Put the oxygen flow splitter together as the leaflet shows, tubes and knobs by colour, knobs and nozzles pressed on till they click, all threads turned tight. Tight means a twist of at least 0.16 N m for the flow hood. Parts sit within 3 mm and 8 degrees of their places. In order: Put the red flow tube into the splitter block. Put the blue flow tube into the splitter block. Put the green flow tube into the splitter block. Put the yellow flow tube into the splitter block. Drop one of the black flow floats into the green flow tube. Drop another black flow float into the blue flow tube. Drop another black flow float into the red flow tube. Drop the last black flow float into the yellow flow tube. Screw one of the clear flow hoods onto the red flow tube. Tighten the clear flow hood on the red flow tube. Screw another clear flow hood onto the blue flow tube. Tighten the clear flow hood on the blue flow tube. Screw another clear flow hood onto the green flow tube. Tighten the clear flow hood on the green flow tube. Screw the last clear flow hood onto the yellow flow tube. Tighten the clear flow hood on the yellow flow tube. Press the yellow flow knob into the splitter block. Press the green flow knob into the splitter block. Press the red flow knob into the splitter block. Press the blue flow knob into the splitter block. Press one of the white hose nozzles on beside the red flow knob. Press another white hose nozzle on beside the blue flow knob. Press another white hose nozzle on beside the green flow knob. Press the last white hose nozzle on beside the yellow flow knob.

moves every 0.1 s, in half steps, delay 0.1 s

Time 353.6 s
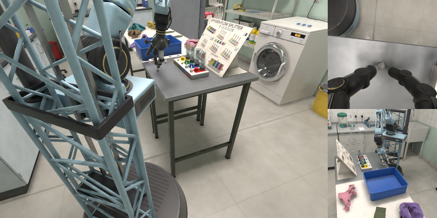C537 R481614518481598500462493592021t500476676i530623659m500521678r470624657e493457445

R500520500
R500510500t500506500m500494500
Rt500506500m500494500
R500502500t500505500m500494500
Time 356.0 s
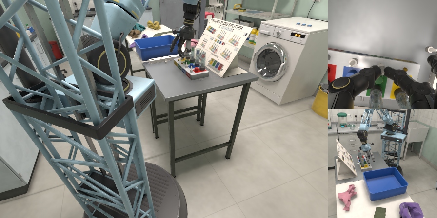C537 R523604524481598498456493589002t500486676i530594676m500512678r470595676e509463440

R500506500
hold
hold
hold
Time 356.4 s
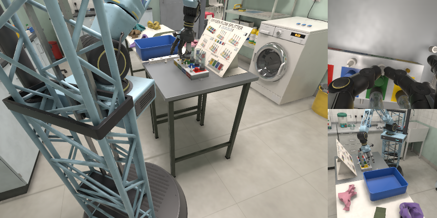C537 R524605524481598498455494589002t500486676i530594676m500512678r470595676e509463440

hold
R500504500
R500508500
R502510500
R500510500
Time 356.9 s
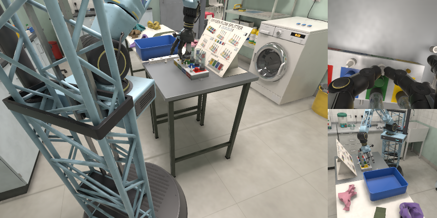C537 R524607524481598498455494589002t500486676i530594676m500512678r470595676e510464441

R500512500
R500512500
R500512500
R500516500
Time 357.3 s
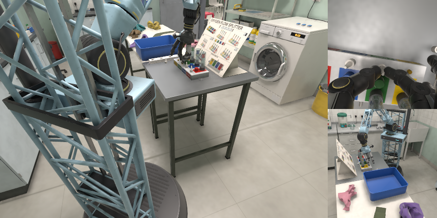C537 R524608524482598498455493589002t500486675i530594676m500512678r470595676e510464441

R500518500
R500520500
R498522498
R498526498
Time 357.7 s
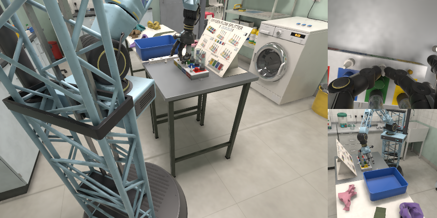C537 R524610524482598498455493589002t500487675i530594676m500512677r470595676e511465442

R498524498
R500526500
R500524500
R500502502
